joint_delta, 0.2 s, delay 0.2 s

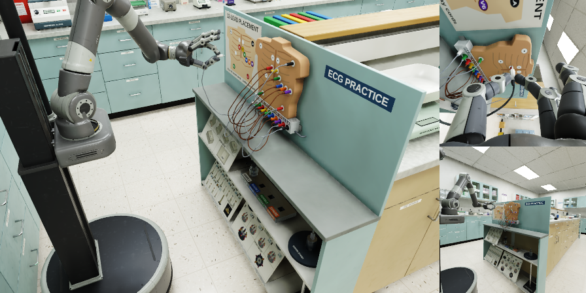R joints -32 24 7 119 96 -88 -6, 670 166 1104, 90 -44 -7, 3 -11 99, 4, tips 0 -15 175, 30 94 176, 0 13 177, -30 94 177. Torso joints 685. Base. Camera 135 -1157 1580, 32 77 -56, 92 -39 -2

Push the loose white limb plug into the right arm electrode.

R549530481408463535488496t500526486i500500500m500460475r500500500
